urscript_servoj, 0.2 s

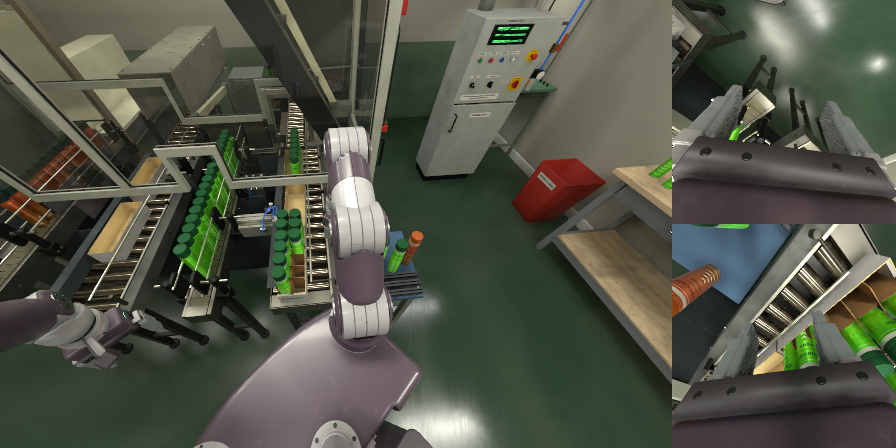R joints 38 37 21 99 11 20 -62, 381 -424 319, 8 2 -100, -23 97 0, 66. L joints 4 9 30 102 0 39 -4, 411 213 441, 0 0 -100, 0 100 0, 94. Torso joints 978. Base. Head -45 52. Camera -4 -54 1042, 43 -43 -79, -71 -71 0
servoj([0.6713, 0.6377, 0.3752, 1.7326, 0.2001, 0.3480, -1.0851]) # right
rq_move(77) # right
servoj([0.0727, 0.1652, 0.5211, 1.7745, 0.0019, 0.6816, -0.0743]) # left
rq_move(0) # left
set_torso([0.978])
set_base([0.000, 0.000, 0.0000])
set_head([-0.7846, 0.9070])

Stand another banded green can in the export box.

servoj([0.7994, 0.6677, 0.3888, 1.7181, 0.1208, 0.3451, -1.1924]) # right
servoj([0.0715, 0.1655, 0.5210, 1.7742, 0.0002, 0.6815, -0.0717]) # left
set_base([0.000, 0.000, -0.0002])
